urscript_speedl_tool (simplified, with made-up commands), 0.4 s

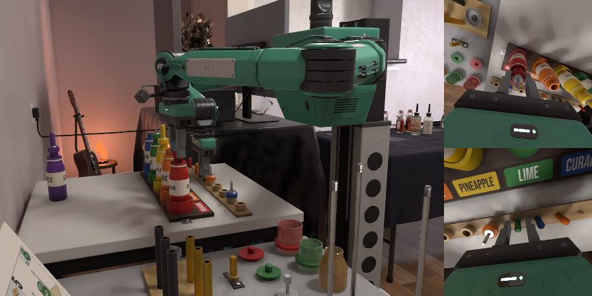R -63 336 1258, 0 100 1, -34 0 94, 32. L -113 204 973, 0 100 1, -49 0 87, 30. Base. Camera 368, 0 20 98, 100 1 0

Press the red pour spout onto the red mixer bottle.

right: speedl(in_tool([-0.002, 0.000, -0.001, 0.02, 0.00, 0.00]), a=5)
right: rq_move(254)
left: speedl(in_tool([-0.001, 0.000, -0.001, 0.00, 0.00, 0.00]), a=5)
left: rq_move(144)
set_base([0.000, 0.000, 0.000])
